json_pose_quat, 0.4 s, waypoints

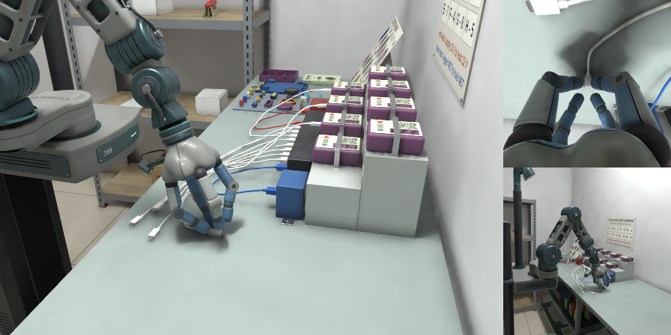R 478 -150 835, 41 -11 -90, 69 68 23, 25, tips 0 -22 157, 22 0 157, 0 22 158, -22 0 157. Base. Camera 743 -795 1276, -26 86 -44, 96 28 -1
{"arm": {"position": [0.478, -0.150, 0.835], "rotation": [0.216, 0.397, 0.892, 0.033], "gripper": 0.025, "thumb": [0.000, -0.022, 0.157], "index": [0.022, 0.000, 0.157], "middle": [0.000, 0.022, 0.158], "ring": [-0.022, 0.000, 0.157]}, "base": [0.000, 0.000, 0.000]}

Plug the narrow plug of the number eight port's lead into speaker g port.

{"arm": {"position": [0.478, -0.150, 0.826], "rotation": [0.217, 0.397, 0.891, 0.033], "thumb": [0.000, -0.022, 0.158], "ring": [-0.022, 0.000, 0.158]}, "base": [0.000, 0.000, -0.001]}
